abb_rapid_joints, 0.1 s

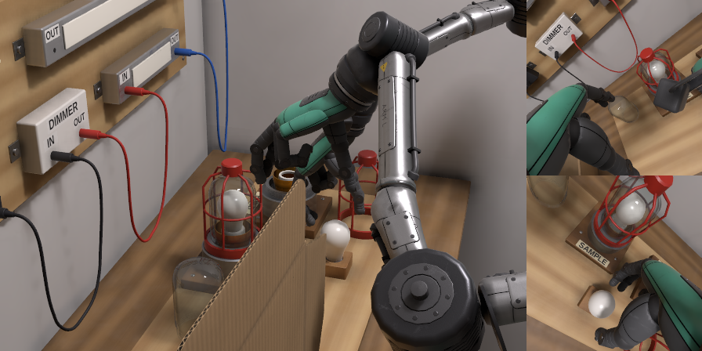R joints 105 48 -110 101 82 -66 54, 498 -172 115, -34 0 -94, 94 2 -34, 64, tips 15 7 124, 24 86 125, 6 86 125, -10 41 66, -21 38 59. L joints 72 16 -54 105 36 -109 60, 497 0 255, 0 0 -100, -100 0 0, 96, tips 15 12 123, 23 -106 124, 6 -106 125, -10 -41 67, -21 -39 60. Torso joints 308. Base. Camera 247 929 736, 28 -85 -45, -95 -31 -1
T_ROB_R: MoveAbsJ [105.2,48.1,-110.1,101.1,81.6,-66.4,54.4], vmax, fine, tool0;
T_ROB_R: g_MoveTo 63.9;
T_ROB_R: Set_thumb [14.8,7.1,124.3];
T_ROB_R: Set_index [24.0,85.9,125.4];
T_ROB_R: Set_middle [6.0,86.1,125.2];
T_ROB_R: Set_ring [-9.6,40.5,65.6];
T_ROB_R: Set_little [-20.9,38.5,59.2];
T_ROB_L: MoveAbsJ [71.8,16.3,-53.5,104.7,36.2,-108.7,59.7], vmax, fine, tool0;
T_ROB_L: g_MoveTo 96.0;
T_ROB_L: Set_thumb [15.1,12.3,123.0];
T_ROB_L: Set_index [23.2,-105.6,124.3];
T_ROB_L: Set_middle [6.0,-106.2,125.3];
T_ROB_L: Set_ring [-10.4,-40.6,66.6];
T_ROB_L: Set_little [-21.1,-38.6,60.4];
Set_torso [307.8];
Set_base [0.0,0.0,0.0];

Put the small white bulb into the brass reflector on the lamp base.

T_ROB_R: MoveAbsJ [103.2,47.8,-110.8,100.7,79.7,-64.5,55.0], vmax, fine, tool0;
T_ROB_R: g_MoveTo 60.0;
T_ROB_R: Set_thumb [14.8,10.1,124.3];
T_ROB_R: Set_index [24.0,82.9,125.4];
T_ROB_R: Set_middle [6.0,83.1,125.1];
T_ROB_R: Set_ring [-9.6,40.6,65.1];
T_ROB_R: Set_little [-20.6,38.5,59.2];
T_ROB_L: Set_thumb [15.1,12.0,123.1];
T_ROB_L: Set_index [22.6,-105.7,124.2];
T_ROB_L: Set_middle [5.5,-106.2,125.3];
T_ROB_L: Set_ring [-10.4,-40.7,66.6];
T_ROB_L: Set_little [-20.6,-38.4,60.9];
